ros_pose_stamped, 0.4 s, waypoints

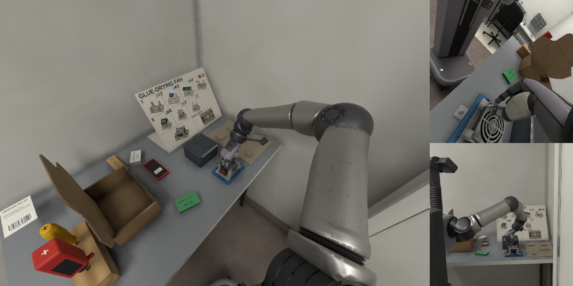R 450 -277 78, -1 -7 -100, -23 97 -7, 0, tips 12 30 105, 13 48 105, 6 37 61, -8 34 54. Base. Head -27 44. Camera 124 -40 595, 64 -33 -70, -46 -89 0
pose: {position: {x: 0.4504, y: -0.2769, z: 0.0785}, orientation: {x: 0.118, y: -0.992, z: 0.036, w: 0.011}}
gripper: {position: 0.0002}
thumb: {thumb_x: 0.0124, thumb_y: 0.0295, thumb_z: 0.1047}
index: {index_x: 0.0133, index_y: 0.0482, index_z: 0.1054}
middle: {middle_x: 0.0056, middle_y: 0.0366, middle_z: 0.0606}
ring: {ring_x: -0.0083, ring_y: 0.0339, ring_z: 0.0543}
base: {forward: 0.0000, left: 0.0000, turn_left: 0.000}
head: {pan: -0.477, tilt: 0.770}

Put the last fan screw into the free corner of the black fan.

pose: {position: {x: 0.4501, y: -0.2770, z: 0.0721}, orientation: {x: 0.118, y: -0.992, z: 0.036, w: 0.011}}
gripper: {position: 0.0006}
thumb: {thumb_x: 0.0126, thumb_y: 0.0321, thumb_z: 0.1041}
index: {index_x: 0.0133, index_y: 0.0455, index_z: 0.1050}
middle: {middle_x: 0.0055, middle_y: 0.0365, middle_z: 0.0604}
ring: {ring_x: -0.0083, ring_y: 0.0339, ring_z: 0.0542}
base: {forward: 0.0000, left: 0.0000, turn_left: -0.001}
